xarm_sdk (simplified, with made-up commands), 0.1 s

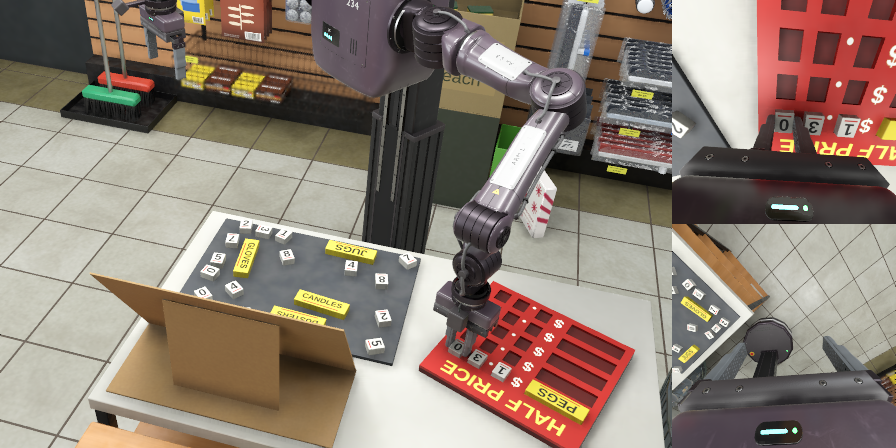R 462 -201 331, 0 0 -100, 0 -100 0, 110. L 318 598 34, 0 0 -100, -23 97 0, 25. Base. Camera 1156 1171 1084, -52 -59 -62, -77 63 5
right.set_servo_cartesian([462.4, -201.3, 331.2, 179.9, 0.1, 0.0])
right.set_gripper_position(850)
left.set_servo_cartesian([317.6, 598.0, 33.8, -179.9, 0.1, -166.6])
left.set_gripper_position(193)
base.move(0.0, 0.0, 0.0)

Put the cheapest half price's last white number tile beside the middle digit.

right.set_servo_cartesian([462.5, -201.4, 331.2, 180.0, 0.1, 0.0])
left.set_servo_cartesian([317.5, 597.9, 33.8, -180.0, 0.2, -166.7])
left.set_gripper_position(308)
